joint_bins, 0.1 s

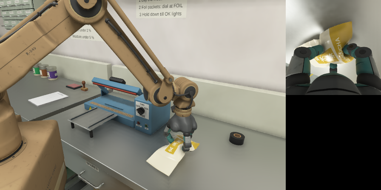R joints -8 55 142 0 89 37, 631 88 63, 2 0 -100, 88 -48 1, 55, tips 0 -37 119, 33 19 119, -33 19 119. Torso joints 159. Camera 381 -510 501, 15 92 -36, 99 -16 0

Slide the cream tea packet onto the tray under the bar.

129 116 127 128 121 124 75 128 128 128 128 128 128 128 128 128 128
